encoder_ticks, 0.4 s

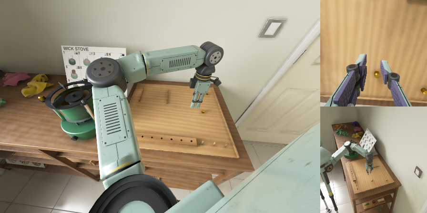R joints 1 109 84 100 69 93 17, 516 -396 99, 0 1 -100, 87 -50 -1, 28. Torso joints 605. Base. Head -28 46. Camera 227 -38 506, 61 -33 -72, -47 -88 0
2057,3293,3000,3191,2839,3102,2242,28,605,0,0,2048,1730,2572

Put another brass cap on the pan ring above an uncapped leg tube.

2179,3270,3054,3113,2870,3078,2225,28,605,0,0,2048,1730,2572
